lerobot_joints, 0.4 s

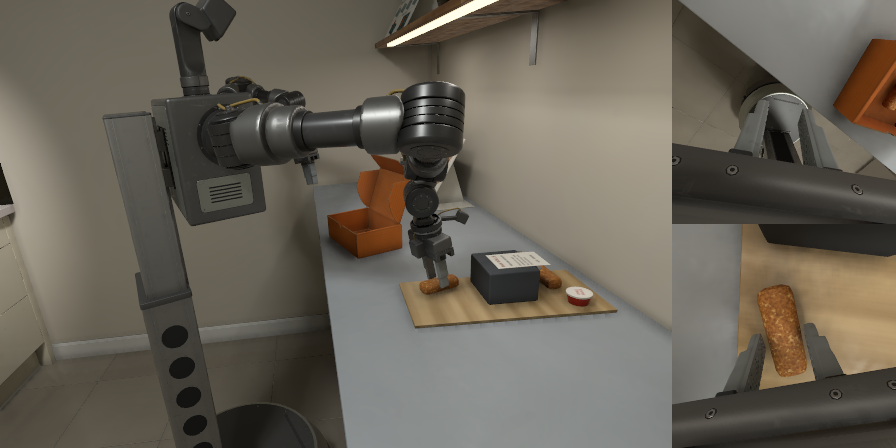R joints 99 57 -124 119 -59 -19 -27, 459 -389 40, 21 -2 -98, -10 -99 0, 41. L joints 114 53 -117 122 -63 9 -16, 458 300 162, 6 -21 -98, 9 -97 22, 32. Torso joints 780. Base. Camera -139 -1092 490, 42 85 -31, 88 -46 -8
{"right_j1.pos": 99.3, "right_j2.pos": 57.3, "right_j3.pos": -124.0, "right_j4.pos": 118.8, "right_j5.pos": -59.1, "right_j6.pos": -18.6, "right_j7.pos": -27.0, "right_grip.pos": 37, "left_j1.pos": 113.8, "left_j2.pos": 53.3, "left_j3.pos": -117.5, "left_j4.pos": 122.0, "left_j5.pos": -63.0, "left_j6.pos": 9.3, "left_j7.pos": -16.2, "left_grip.pos": 29, "t1.pos": 779.7, "forward.pos": 0.0, "left.pos": 0.0, "turn_left.pos": 0.0}

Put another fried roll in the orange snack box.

{"right_j1.pos": 96.6, "right_j2.pos": 56.9, "right_j3.pos": -123.9, "right_j4.pos": 116.9, "right_j5.pos": -56.8, "right_j6.pos": -19.9, "right_j7.pos": -28.9, "right_grip.pos": 42, "left_j1.pos": 113.6, "left_j2.pos": 53.3, "left_j3.pos": -117.6, "left_j4.pos": 121.9, "left_j5.pos": -62.8, "left_j6.pos": 9.1, "left_j7.pos": -16.3, "left_grip.pos": 29, "t1.pos": 781.7, "forward.pos": 0.0, "left.pos": 0.0, "turn_left.pos": 0.0}
